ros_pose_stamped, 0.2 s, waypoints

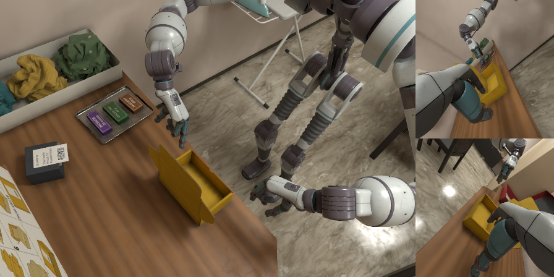R 683 -157 920, 31 0 -95, -2 100 -1, 85, tips 21 -14 152, 21 130 153, 9 54 93. L 629 255 944, 35 -16 -92, -13 97 -22, 28, tips 21 -25 153, 22 -91 154, 9 -55 93. Base. Camera 1103 406 1895, -43 -38 -82, -76 64 10
right_pose: {position: {x: 0.6833, y: -0.1571, z: 0.9204}, orientation: {x: -0.011, y: 0.987, z: -0.002, w: 0.158}}
right_gripper: {position: 0.0851}
right_thumb: {thumb_x: 0.0213, thumb_y: -0.0136, thumb_z: 0.1519}
right_index: {index_x: 0.0214, index_y: 0.1298, index_z: 0.1526}
right_middle: {middle_x: 0.0085, middle_y: 0.0540, middle_z: 0.0930}
left_pose: {position: {x: 0.6289, y: 0.2550, z: 0.9443}, orientation: {x: -0.083, y: 0.977, z: -0.097, w: 0.170}}
left_gripper: {position: 0.0278}
left_thumb: {thumb_x: 0.0215, thumb_y: -0.0247, thumb_z: 0.1535}
left_index: {index_x: 0.0218, index_y: -0.0912, index_z: 0.1544}
left_middle: {middle_x: 0.0088, middle_y: -0.0546, middle_z: 0.0926}
base: {forward: 0.0000, left: 0.0000, turn_left: 0.000}

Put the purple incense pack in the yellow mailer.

right_pose: {position: {x: 0.7056, y: -0.2026, z: 0.9160}, orientation: {x: -0.013, y: 0.988, z: 0.008, w: 0.152}}
right_thumb: {thumb_x: 0.0214, thumb_y: -0.0136, thumb_z: 0.1514}
right_index: {index_x: 0.0214, index_y: 0.1297, index_z: 0.1527}
right_middle: {middle_x: 0.0090, middle_y: 0.0539, middle_z: 0.0924}
left_pose: {position: {x: 0.6289, y: 0.2548, z: 0.9444}, orientation: {x: -0.083, y: 0.977, z: -0.097, w: 0.170}}
left_thumb: {thumb_x: 0.0216, thumb_y: -0.0248, thumb_z: 0.1535}
left_index: {index_x: 0.0217, index_y: -0.0911, index_z: 0.1544}
left_middle: {middle_x: 0.0088, middle_y: -0.0546, middle_z: 0.0921}
base: {forward: 0.0001, left: -0.0001, turn_left: 0.000}
